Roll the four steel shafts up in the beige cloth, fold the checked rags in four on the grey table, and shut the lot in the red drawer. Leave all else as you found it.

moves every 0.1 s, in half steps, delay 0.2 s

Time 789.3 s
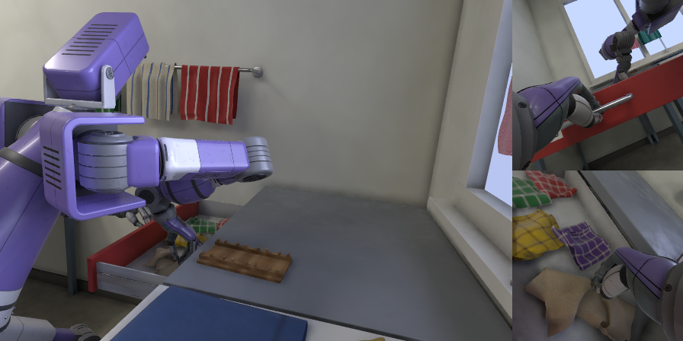C513 R456621469483598497595517528005t515541623i521560624m504561624r487562621e504540442 L419620516564562454438577518000t513455623i520445625m504449624r488452620e323589500

Rt500495501
hold
Rt500501500m500499500
hold
hold
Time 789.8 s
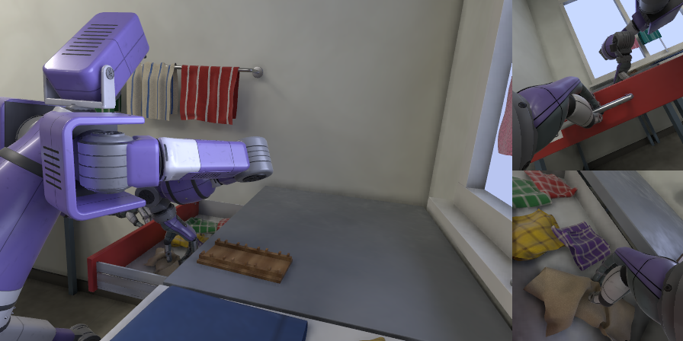C513 R456621469483598497595517528024t515527625i521567625m504566625r487566622e504540442 L419620516564562454438577518000t513455623i520445625m504449624r488452620e323589500

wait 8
R500498500
R500494500
R500490500
R500484500
R500478500
R497472500
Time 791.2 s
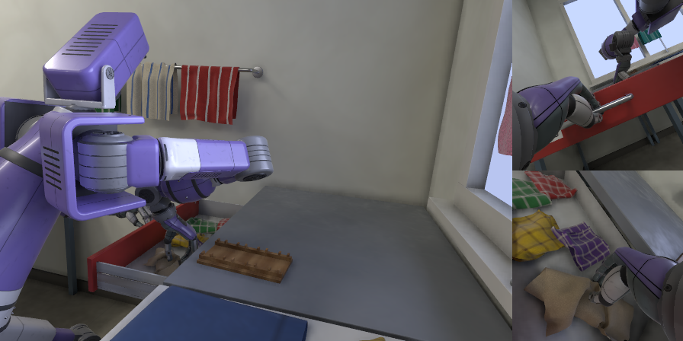C513 R456620469483598497595517528024t515527625i521567625m504566625r487566622e505539442 L419620516564562454438577518000t513455623i520445625m504449624r488452620e323589500

R494468500
R492464503499500501500
R490462504e496472504
R486462506e496472507
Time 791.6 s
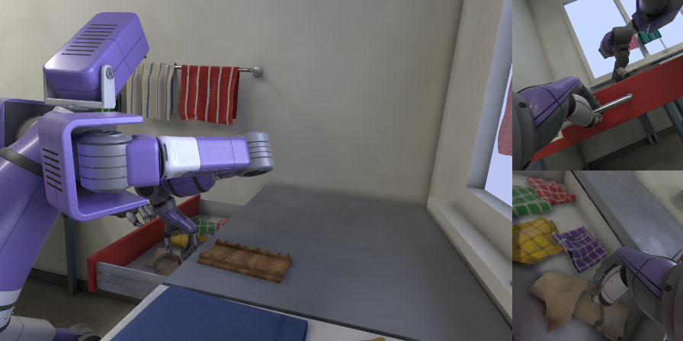C513 R455614470483598497595517528024t515527625i521567625m504566625r487566622e505536442 L419620516564562454438577518000t513455623i520445625m504449624r488452620e323589500

R485464507500500503500e493472507
R483466506e493478507
R486468506500500503500
R487474504
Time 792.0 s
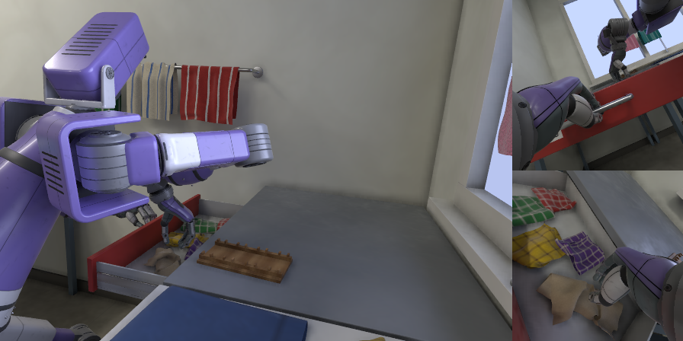C513 R452606471481598497594519527024t515527624i521567625m504566625r487566622e504530443 L419620516564562454438577518000t513455623i520445625m504449624r488452620e324589500

R490480504499500501500 Lt497486494
R492482503
R494486503499500501500
R496492501
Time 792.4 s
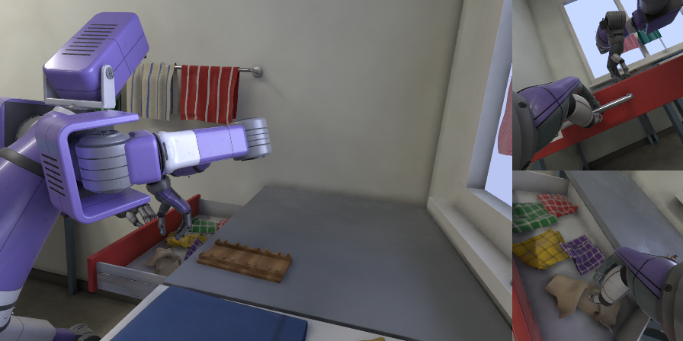C513 R450601472480598496594520527024t515527624i521567625m504566625r487566622e503528444 L419620516564562454438577518000t513455623i520445625m504449624r488452620e324589500

hold
hold
hold
Rt504502500i500504501m500501500
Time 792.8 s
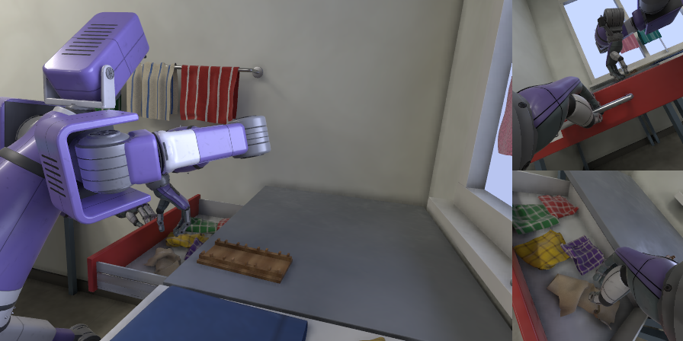C513 R449599472480598496594521527024t515527624i521567625m504566625r487566622e502527444 L419620516564562454438577518000t513455623i520445625m504449624r488452620e324589500

Rt528514497i501524501m500513504r500506501
Rt547533485i503548492m499545503r498527502
Rt546550469i504559480m500563493r496555493
Rt520557457i504550473m500568474r496565478
R500498500t495546463i502526482r497545478
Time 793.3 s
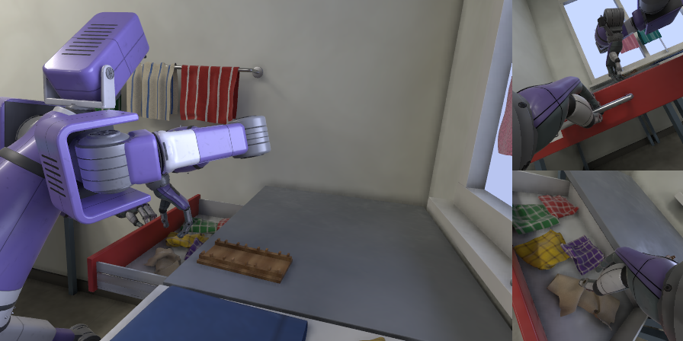C513 R449599472480598496594521527039t563557611i524613619m504609629r485596624e502527444 L419620516564562454438577518000t513455623i520445625m504449624r488452620e323589500

Rt487527478i501510492r499520486
Rt492509493i499498502m500504496
Rt497494505i494479517m500478515r500493506 Lt498487494m500502499
Rt494479513i490448527m500430519r502453519 Lt498487493
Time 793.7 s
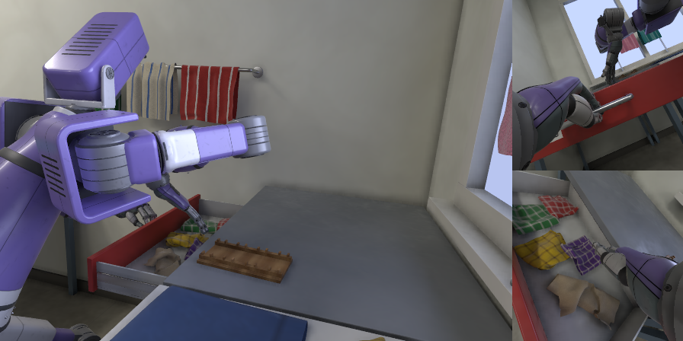C513 R449599472480598496594521527028t559602575i526639602m504651605r483641602e502527444 L419620516564562454438577518000t513455623i520445625m504449624r488452620e323589500

Rt484465512i493422520m501401486r506412499 Lm499502499
Rt472457502i497435507m502421457r507414460
Rt471462493i501463498m501464456r504451446
Rt480475494i500489498m501493479 Lt499487494m500501500
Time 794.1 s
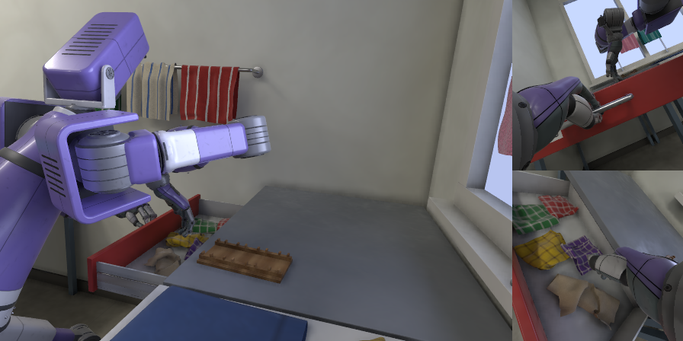C513 R449599472480598496594521527000t542569588i516564628m505551599r488552602e502527444 L419620516564562454438577518000t513455622i520446625m503449624r488452620e324589500

Rt491490497i500496499
Rt496496499i500495499m501500495
R500502500500498500500t498498499i501495499m500500496
R499502501500496500500 Lm501502499
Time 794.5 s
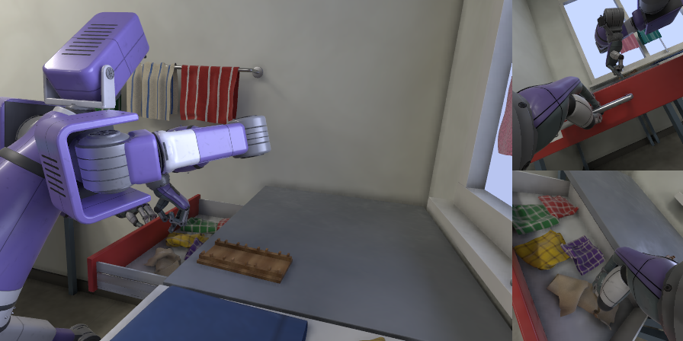C513 R449599472480598496594521527000t522546582i517551626m506544577r490540567e502527444 L419620516564562454438577518000t513455622i520446625m503449624r488452620e324589500

R496502501500492500500
R493504502501488501500
R492506503501484501500 Lt499486494
R490508504500480503500 Lm501503498
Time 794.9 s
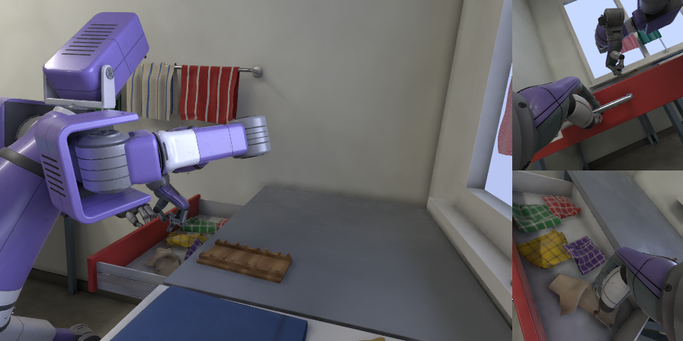C513 R448600472480598495592521533000t521544581i518548625m506544574r490540566e503527444 L419620516564562454438577518000t513455622i520446625m504449624r488452620e324589500

R486510506500474503500
R485512507500470503500
R485512507503468503500e503502497 Lm500503499
R483512509503466503500e501496499
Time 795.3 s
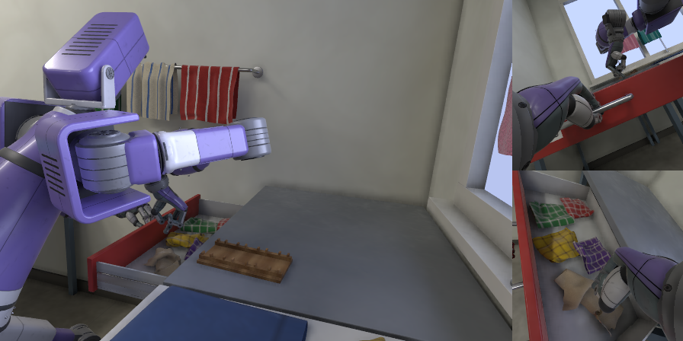C513 R446602473479597491585523548000t521544581i518548625m506544574r490540566e503529444 L419620516564562454438577518000t513455622i520446625m504449624r488452620e324589500

R482514507501464504500
R480516506501464504500
R480520503501464504500 Li500509496
R480522500500464503500
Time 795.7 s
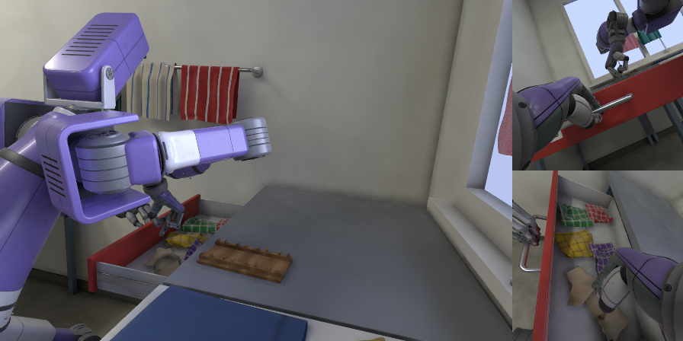C513 R442605475479597487570524568000t521544581i518548625m506544574r490540566e503529443 L419620516564562454438577518000t513455622i520446625m504449624r488452620e323589500

R479528499500466503500
R477534495500466503500 Li500508497
R477536492501470504500e500518503
R480532489500476503500
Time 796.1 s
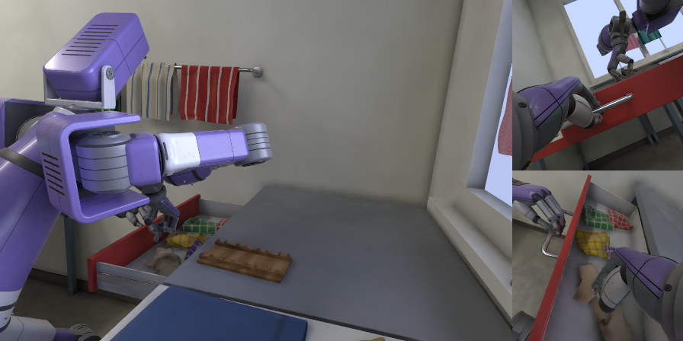C513 R438610474481597482550525583000t521544581i518548625m506544574r490540566e503533444 L419620516564562454438577518000t513455622i521446625m504449624r488452620e323589500

R484528490500482503500
R487524493500486503500
R491518494499490501500
R493510496500494500500
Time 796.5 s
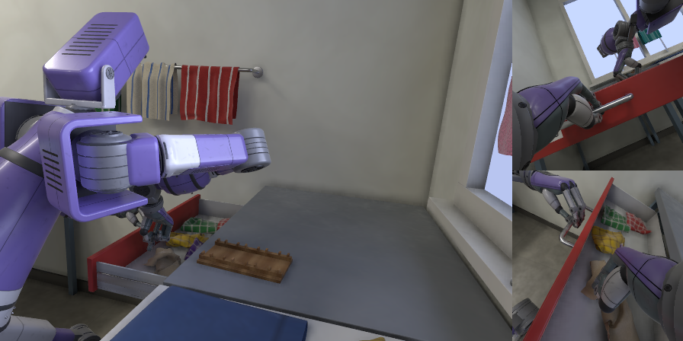C513 R435617473482596480537526589000t521544581i518548625m506544574r490540566e503537445 L419620516564562454438577517000t513455622i522446625m504449624r488452620e324589500

R496506499500496500500
hold
hold
hold
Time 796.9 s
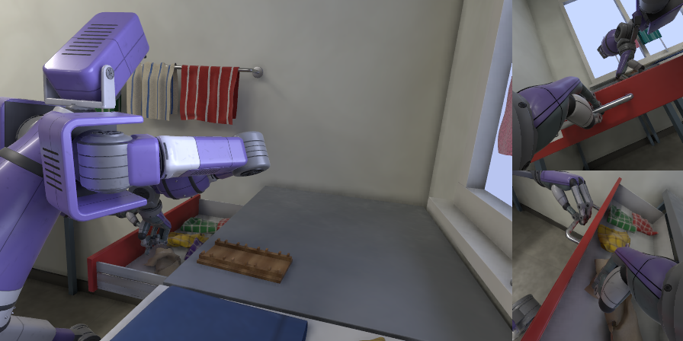C513 R434618472483596479534526590000t521544581i518548625m506544574r490540566e502538445 L419620516564562454438577517000t513455622i522446625m504449624r488452620e324589500

R499500499
R499502499501502499500
R499506499503502497500
R499508499504502496500
R499510499506502494500
R497512497504502493500 Lt500486495
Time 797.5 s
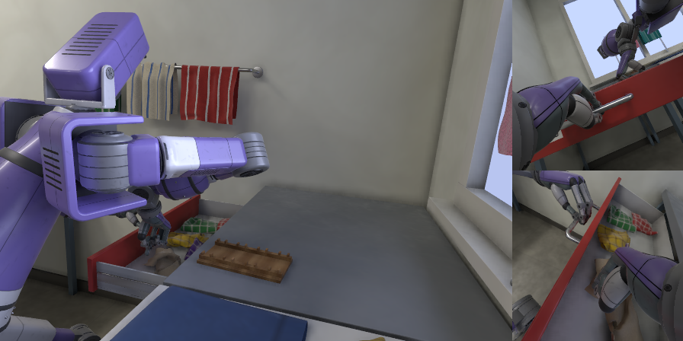C513 R434619472484597480535525590000t521544581i518548625m506544574r490540566e502539446 L419620516564562454438577517000t513455622i522446625m504449624r488452620e324589500

R499512499504504493500
R499512499504504493500
R499512499506504494500
R500512497504502496500e494524503
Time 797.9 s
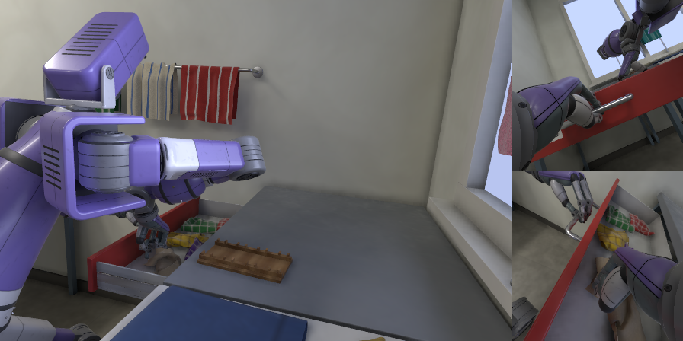C513 R433621472488598484538520590000t521544581i518548625m506544574r490540566e499542449 L419620517564562454438577517000t514455623i522445625m504449624r488452620e324589500

R500510497504502496500e496530499
R497508497503502494500e499532499
R499506499e494528497
R499508499503502497500e497528494
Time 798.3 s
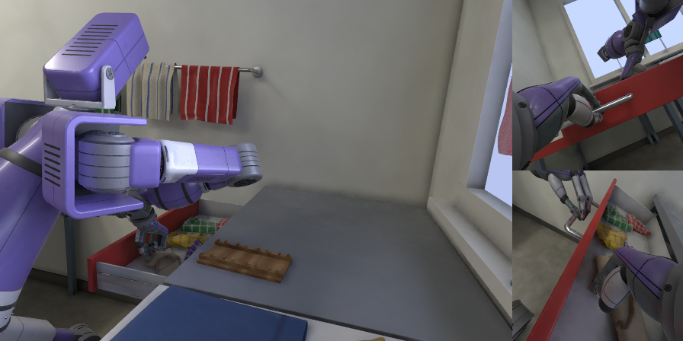C513 R433624472491599487541516590000t521544581i518548625m506544574r490540566e498548449 L419620517564562454438577517000t514455623i522445625m504449624r488452620e323589500

R499506499503502497500e497528494
R499506499503502497500e497524494 Lt500485493i499509496
Re497516497
R500504500501502499500
